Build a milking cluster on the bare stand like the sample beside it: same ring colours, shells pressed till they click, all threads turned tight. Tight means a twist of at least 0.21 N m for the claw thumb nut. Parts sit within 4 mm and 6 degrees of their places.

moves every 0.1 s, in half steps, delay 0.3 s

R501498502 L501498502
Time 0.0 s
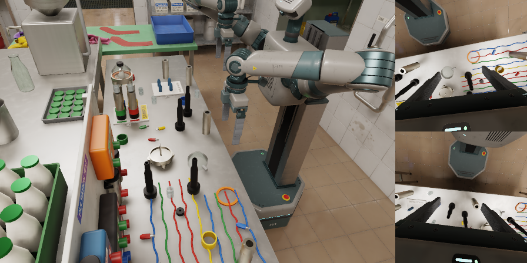C539 R533639550500600500518500402128e501583627 L533653438500600500518500402128e611572405

hold
L502496499
L504496495499498502500
L505494489
L507492485499496502500
L507490477499496502500e516502496
L506488473499494504500e520502498
L509488465499494504500e526506496
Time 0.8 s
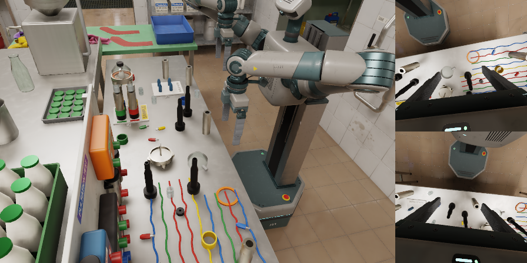C539 R533639550500600500518500402128e501583627 L534652437499600500519500402128e612573404

L512486462498492506500e531510493
L513486456498490506500e534514492
L517486451498490506500e538516491
L520488448498490506500e541520490
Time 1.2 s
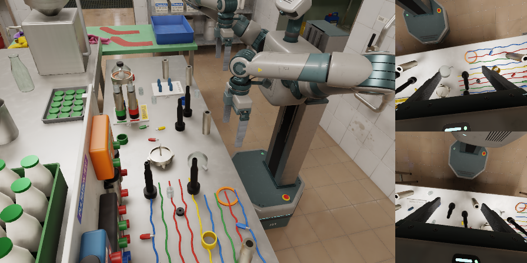C539 R533639550500600500518500402128e501583627 L535651431497600500522501403128e617574403

L521488444500490506500e543524490
L522490442500488506500e543528488
L525492439501488504500e543530488
L528494437501488504500e544534486
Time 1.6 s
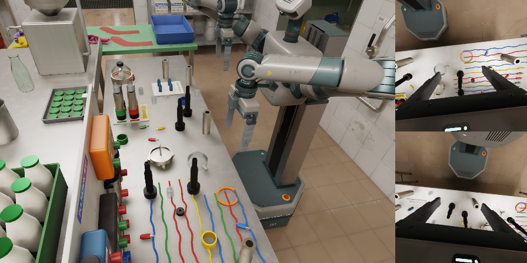C539 R533639550500600500518500402128e501583627 L537649424494600499527501404128e624578401

L529498438503488505500e544538486
L529502438503488505500e545544484
L531506438503488505500e543548484
L529510440505490506500e538550485
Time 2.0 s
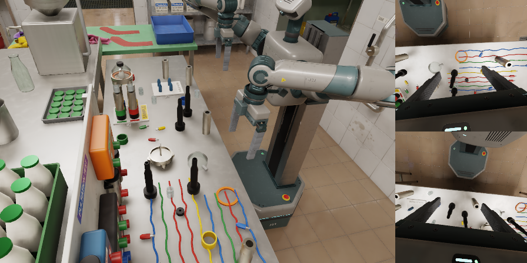C539 R533639550500600500518500402128e501583628 L541648412490600500534504406128e632584399

L530514442505490506500e536556484
L527518446505492504500e531562482
L527522447505492504500e524564482
L523526451506494502500e518564482
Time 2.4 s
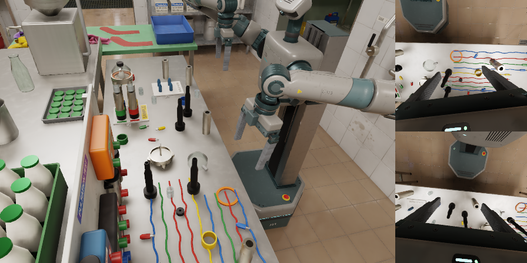C539 R533639550500600500518500402128e501583628 L545649403487599502539507408128e639592396

L518530455506496502500e512566483
L514534460506496502500e505568483
L509536465506498502500e497568482
L505538470508500500500e491568483
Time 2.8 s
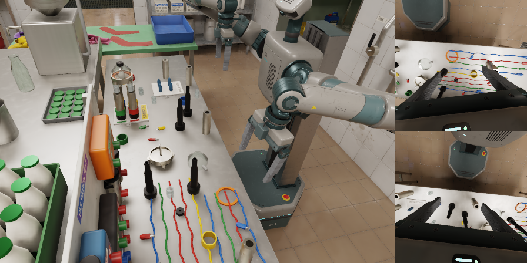C539 R533639550500600500518500402128e501583628 L549653395485599506543512410128e643603394

L500538473506502500500e484566483
L494538477506504500500e478566483
L489536482504504499500e472566483
L483534486505506497500e467564484
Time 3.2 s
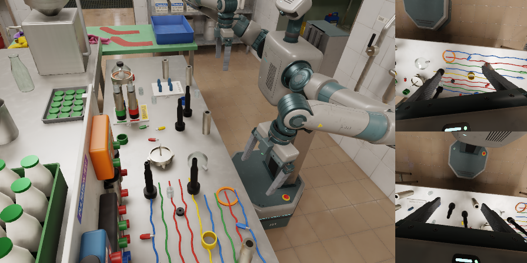C539 R533639550500600500518500402128e501583628 L550660388484598510543516411128e643613391

L480532490503506497500e459560483
L475528492503508497500e454552486
L472524496501510496500e451542489
L468518496501510496500e447536490
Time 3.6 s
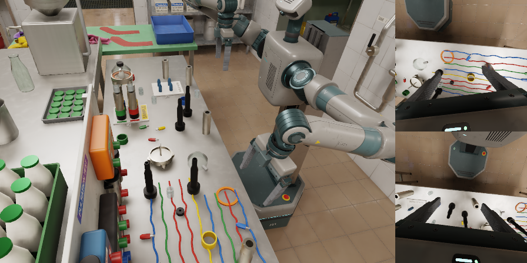C539 R533639550500600500518500402128e501583628 L548666385485598514541519411128e639623389

L467514498499510496500
L465510498497510497500
Re499502498 L465506500497512497500e445520494
L465500500495512496500e444514498
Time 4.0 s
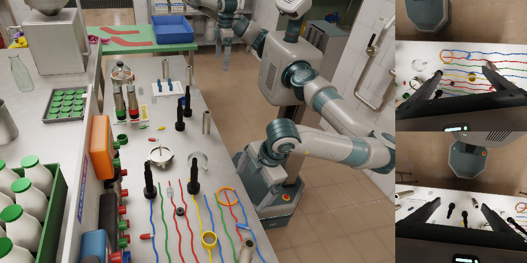C539 R533639550500600500518500402128e501583628 L543670384488598516536519409128e631629387

L465496500495512496500e442506499
Re499500498 L462490501493512496500e440498498
L465488500493510496500e444496499
Re499504498 L466484500493510496500e448490501
